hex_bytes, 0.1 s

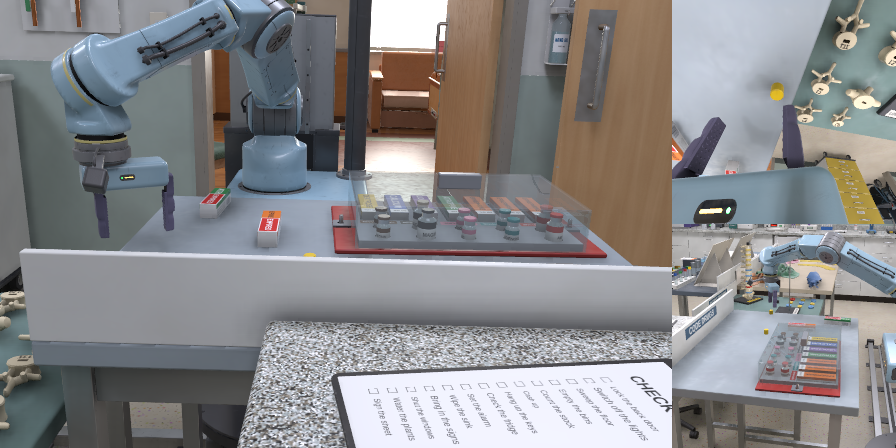R -290 264 803, 1 100 0, -89 0 -45, 72. Base. Camera 1189, 1 30 95, 100 -3 0

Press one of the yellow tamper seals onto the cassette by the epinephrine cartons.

80180483E800800800000800800800
